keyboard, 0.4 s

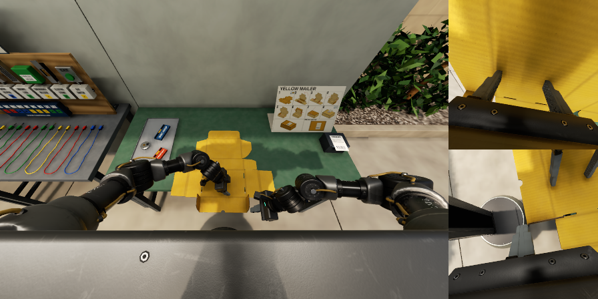R 134 722 154, -48 88 0, 0 0 100, 0. L 20 793 293, 37 93 -1, 1 0 100, 78. Base. Head 0 56. Camera 811, 0 83 56, 100 0 0

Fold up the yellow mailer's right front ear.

R> a10 f44 w2 l11 L> x1
